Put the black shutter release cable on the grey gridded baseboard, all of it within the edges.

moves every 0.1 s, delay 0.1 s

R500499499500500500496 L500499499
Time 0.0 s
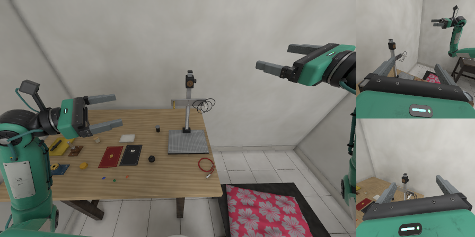C541 R569523352459507591587473541110e637598284 L457554330590507544543511410110e382634275

R499505503499499499500
R497514509498497497489
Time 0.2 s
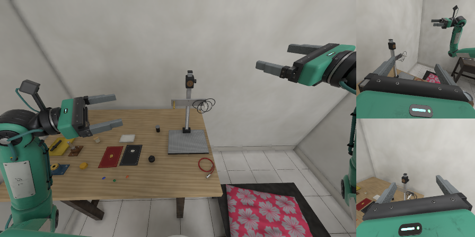C541 R569523352459508591587473541106e637598284 L457554330590507544543511410110e382634275

R495526518496494494500
R493537526494491491493
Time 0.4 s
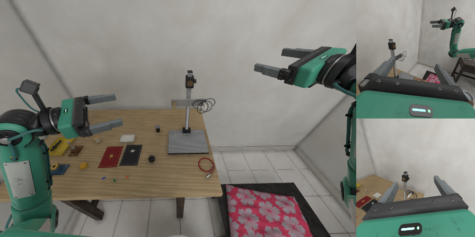C541 R568527355457511590585472544099e637599283 L457554330590507544543511410110e382634275

R493544531493489490500
R492546532493489490492
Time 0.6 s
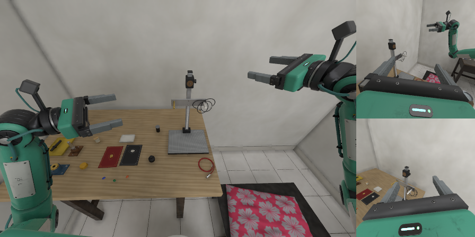C541 R567536361451518585579468552092e637601282 L457554330589507544543511410110e382634275

R492546532493489490500
R493545532492489489493
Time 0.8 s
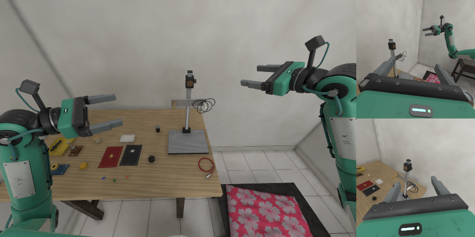C541 R565546368446526580572466560084e636603281 L457554330589507544543511410110e382634275

R493545532492489489500e489503512
R493545531493489490492e486503515
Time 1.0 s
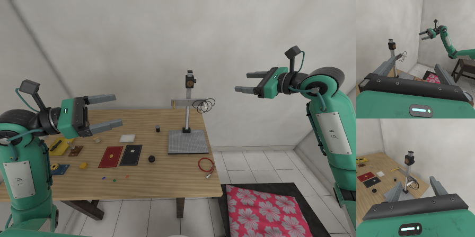C541 R564553374443533575567464566077e635603283 L457554330589507544543511410110e382634275

R493546531493490490500e485502517
R494546531492490489493
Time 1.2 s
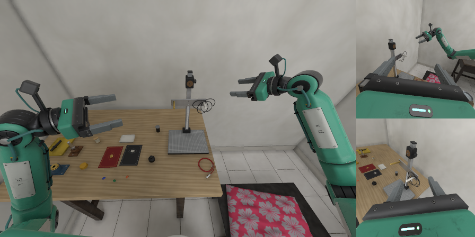C541 R562565382439543567556463574069e633604285 L457554330589507544543511410110e382634275

R494545531492489489500
R494545531493489490495
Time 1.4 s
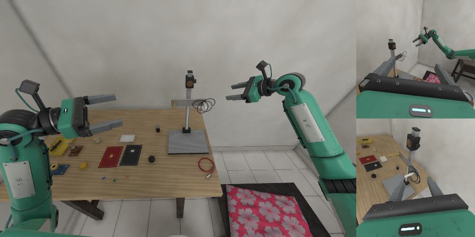C541 R561575389438552559547464580062e630604289 L457554330589507544543511410110e382634275

R495541528494491491500
R495535523494492492500
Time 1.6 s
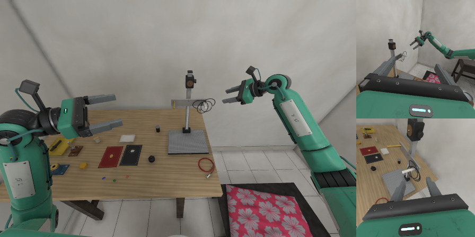C541 R560585396438559551538465586057e626603294 L457554330589507544543511410110e382634275

R497525517496494493500
R498515510498496495500
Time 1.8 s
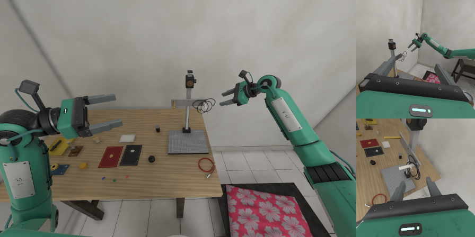C541 R559592401438564545531467589057e623602298 L457554330589507544543511410110e382634275

R500507504499499498500
hold
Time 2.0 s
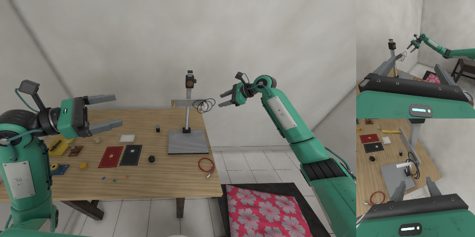C541 R558595402439567543528467590057e621601300 L457554329590507544543511410110e382634275

hold
R500499499500500500500
hold
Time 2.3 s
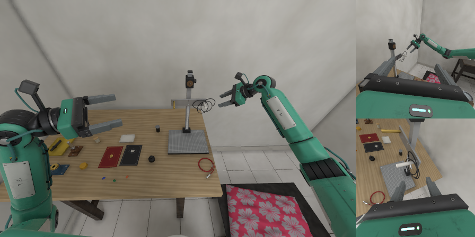C541 R559595403439567543528467590057e620601300 L457554329590507544543511410110e382634275

hold
hold
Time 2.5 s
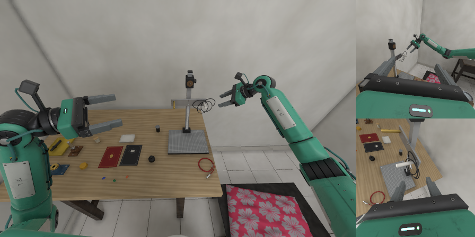C541 R559595403439567543528468590057e620601300 L457554330590507544543511410110e382634275

hold
R500497498
hold
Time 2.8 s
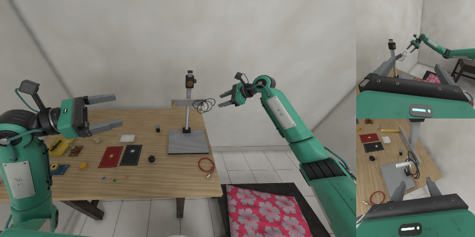C541 R559595403439567543528467590057e620601300 L457554330590507544543511410110e382634275

hold
hold
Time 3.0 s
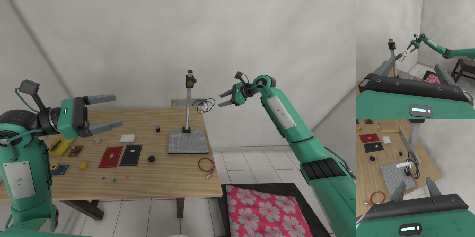C541 R558594403439567543528467590057e620600300 L457554330590507544543511410110e382634275

R495505503
R489512507
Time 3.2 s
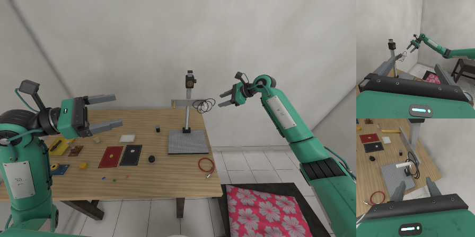C541 R558595403439567543528467590057e620600300 L457554330590507544543511410110e382634275

R484515510
R483515510
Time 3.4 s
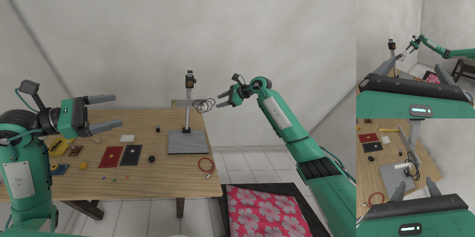C541 R555598405439567543528467590057e619601302 L457554330590507544543511410110e382634275

R483515510
R485516510e483506508
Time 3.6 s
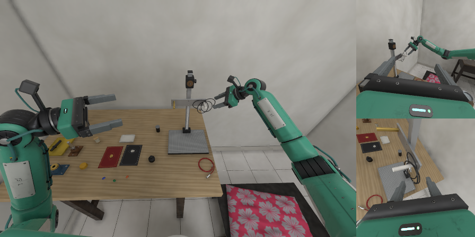C541 R552601407439567543528468590057e616602303 L457554330590507544543511410110e382634275

R487513509e483505509
R489511507
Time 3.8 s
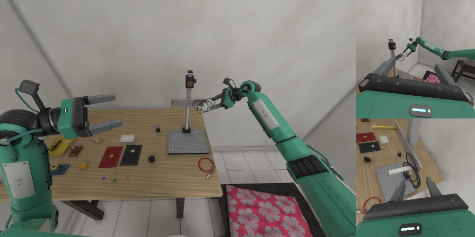C541 R549605410439567543528468590057e613603304 L457554330590507544543511410110e382634275

R494505503
hold
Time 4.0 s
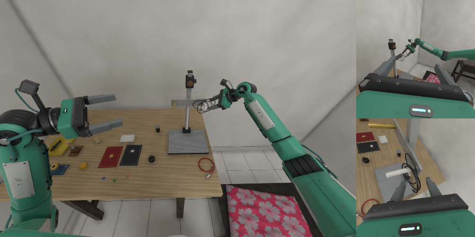C541 R547607411439567543528468590057e610604305 L457554329590507544543511410110e382634275

hold
R500499499500499500460
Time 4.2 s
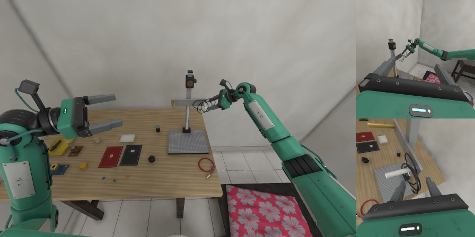C541 R547607411439567543528467590057e610604306 L457554329590507544543511410110e382634275

R500499499500499500460
R500499499500500500460
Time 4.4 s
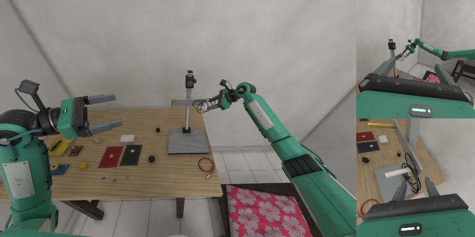C541 R547607412439567542527468591040e610604306 L457554329590507544543511410110e382634275

R500499499500500500471
hold
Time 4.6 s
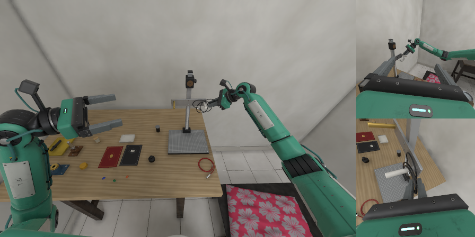C541 R547607411439567542528468591004e610604306 L457554330590507544543511410110e382634275

hold
hold
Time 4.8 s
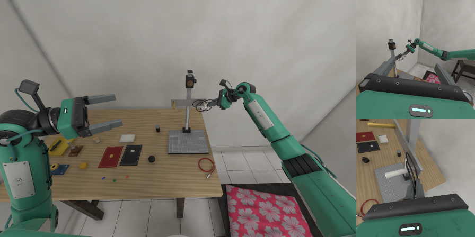C541 R547607412439567542527468591003e610604306 L457554330590507544543511410110e382634275

hold
hold
R500492492
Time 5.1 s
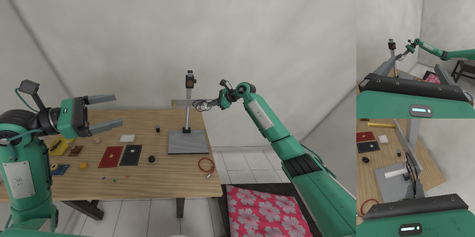C541 R547607412439567542527468591003e610604306 L457554330590507544543511410110e382634275

R500486484501501499500
R501486476
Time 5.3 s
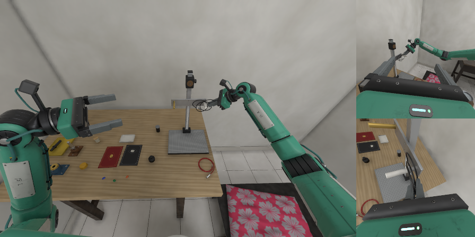C541 R546606411439567542527468591003e610604305 L457554329590507544543511410110e382634275

R501490470
R501494467
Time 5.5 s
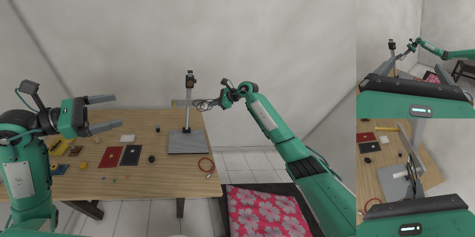C541 R546603406440567544528466590003e613604303 L457554329590507544543511410110e382634275

R501495467
R501496467
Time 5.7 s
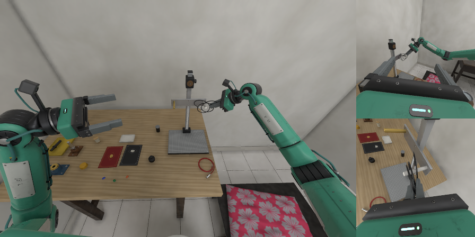C541 R546602400440567544528466590003e617606300 L457554329590507544543511410110e382634275

R501495467
R501496472e509507487
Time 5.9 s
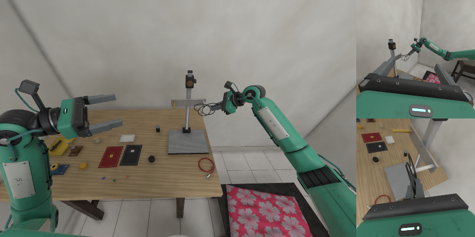C541 R547601393440567544528466590003e620607296 L457554330590507544543511410110e382634275

R501496479
R500498488
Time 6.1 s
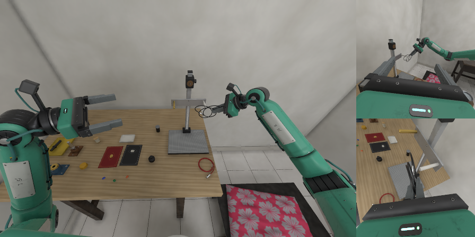C541 R547600387440567544528466590003e623608293 L457554330590507544543511410110e382634275

hold
hold
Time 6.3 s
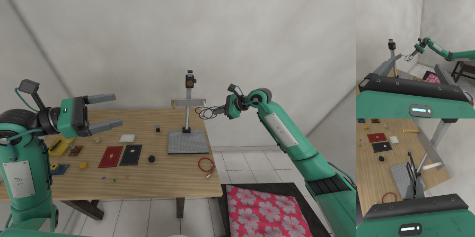C541 R547600384440567543528467590003e624609291 L457553330590507544543511410110e382634275

hold
hold
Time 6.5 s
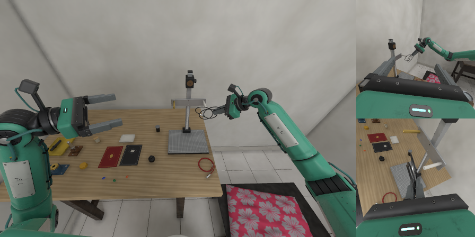C541 R547600384440567543528467590003e624609291 L457553330590507544543511410110e382634275

R501513497503496498500
R501527495507492494500
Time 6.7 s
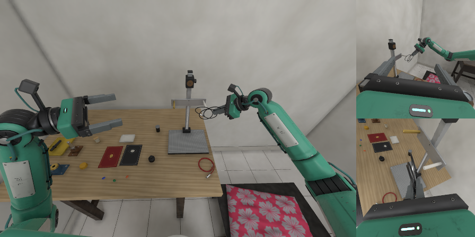C541 R547600384440567543527466590003e624609291 L457553330590507544543511410110e382634275

R501539495510490492500
R499542496512488491500
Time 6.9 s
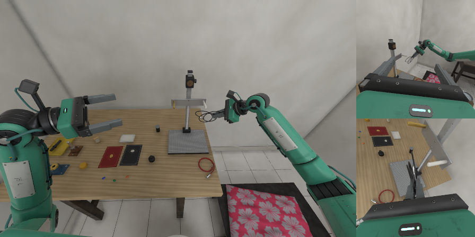C541 R547607383440568543519460590003e625611289 L457553330590507544543511410110e382634275

R493543500512487490500
R487539505512487490500
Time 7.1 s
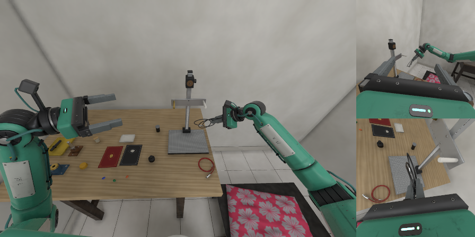C541 R546617383441568543508451587003e625613286 L457553330590507544543511410110e382634275

R478536511512488490500
R472534515512488490500
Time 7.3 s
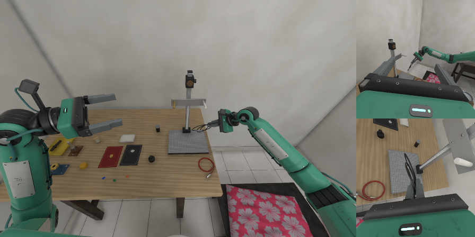C541 R543625385442568544496444583003e624615285 L457553330589507544543511410110e382634275

R468531518512487490500
R467530519512487490500
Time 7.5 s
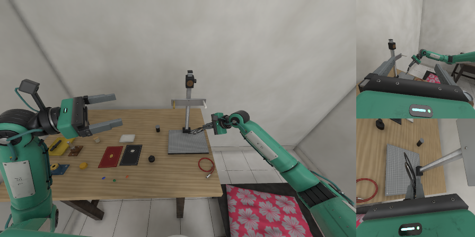C541 R537632388442569544484438577003e620617287 L457553330589507544543511410110e382634275

R467530518512487490500
R468530517512488490500e469507515
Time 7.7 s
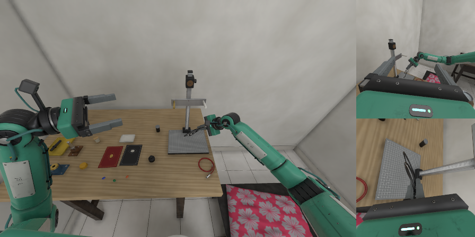C541 R530639393443569545472433569003e614619291 L457554330589507544543511410110e382634275

R474532514512489492500
R481533509511491494500
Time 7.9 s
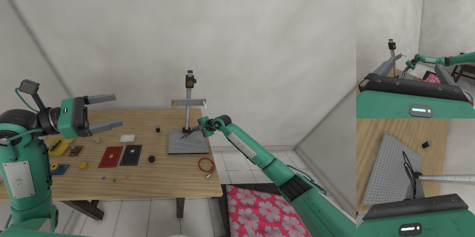C541 R523646396444569545462430560003e608620294 L457554330589507544543511410110e382634275

R492530503509494497500
R500525498507496499500
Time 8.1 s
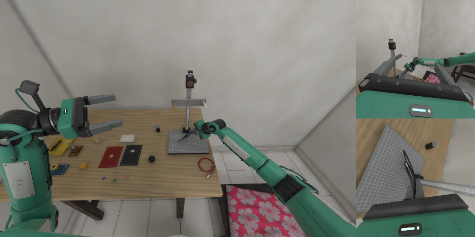C541 R521652398444568547456428554003e605622295 L457554330589507544543511410110e383634275

R506523495506497501500
R507523494506498501500 L501499498
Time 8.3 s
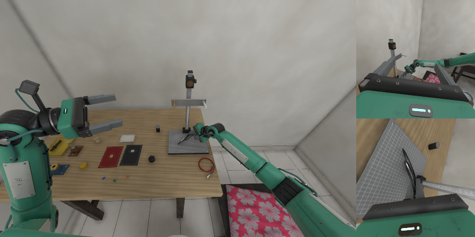C541 R520658398443566549454425547003e604624293 L457554330590507544543511410110e383634275

R506521495505498501500
R504518496504498501500
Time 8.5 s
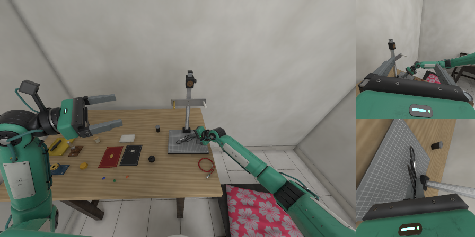C541 R522663397441563551454423543003e604626291 L457554330590507544543511410110e382634275

R503511497
R502504498501500500500
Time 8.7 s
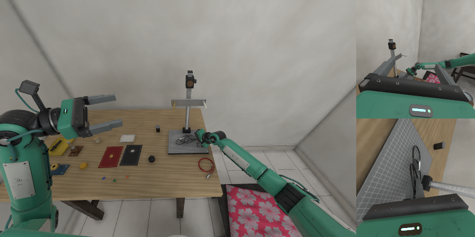C541 R522667396440562551454421541003e605627289 L457554330590507544543511410110e383634275

hold
R500498499
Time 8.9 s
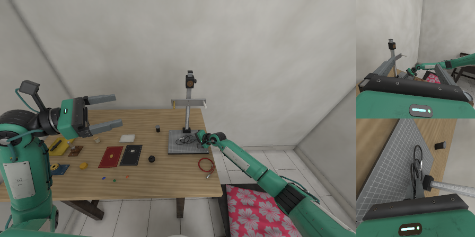C541 R523668396440562551454421541003e605628288 L457554330590507544543511410110e383634275

hold
R500499499500500500521
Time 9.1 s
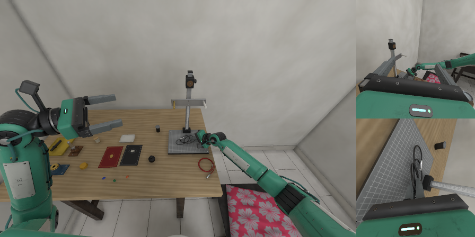C541 R523667396440562551454421541003e605628288 L457554330590507544543511410110e383634275

hold
R502498498
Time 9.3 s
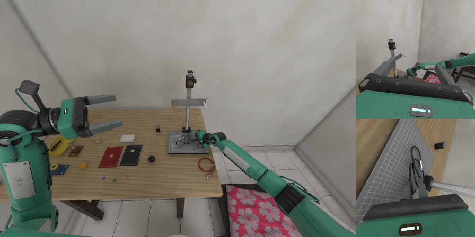C541 R522667396440562551454421541023e605628288 L457554330590507544543511410110e383634275

R508497493
R515496487
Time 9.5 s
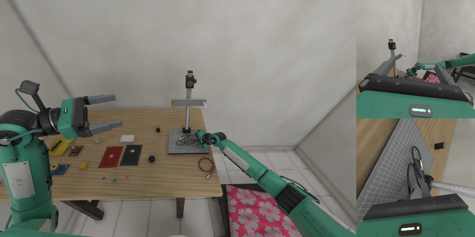C541 R523667396440562551454421541024e605628288 L457554330590507544543511410110e383634275

R519496484
R519495483501500500508
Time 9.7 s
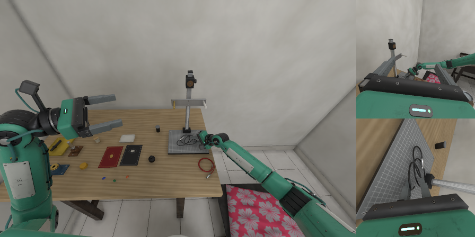C541 R526666393440562552454421541024e608628286 L457554329590507544543511410110e383634275

R520490482500500499500
R521482482499499499516
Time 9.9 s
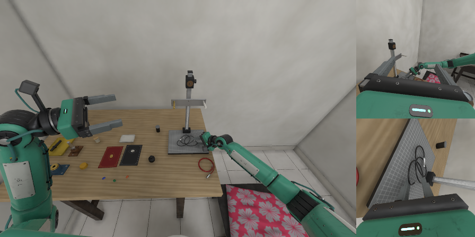C541 R530666389441561552453421540032e612627283 L457554330590507544543511410110e382634275

R520471483498499498500e522490491
R518463484497500497515
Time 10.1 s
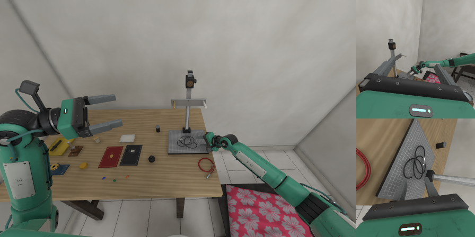C541 R535661386441563551452422541048e617626280 L457554330590507544543511410110e383634275

R517459484497500496500
R516460486497500496507
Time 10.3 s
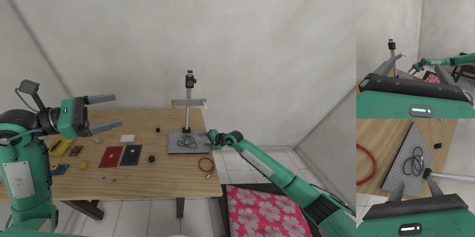C541 R538653383443565550451424543063e622623278 L457554330590507544543511410110e382634275

R512468489497500497500
R508478492498500498500
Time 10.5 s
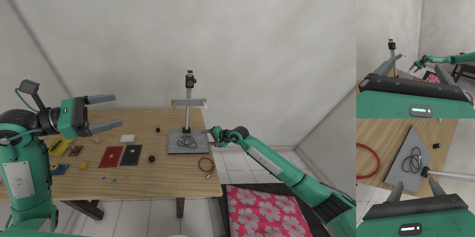C541 R541647380444567549449426544070e626619278 L457554330590507544543511410110e382634275

R504489495
hold
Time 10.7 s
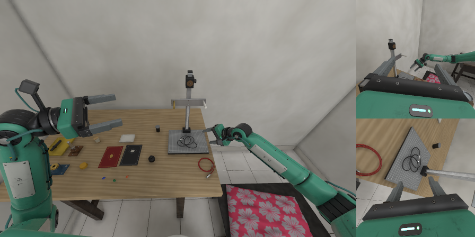C541 R543642379446569548448428545070e629616278 L457554330590507544543511410110e382634275

hold
hold
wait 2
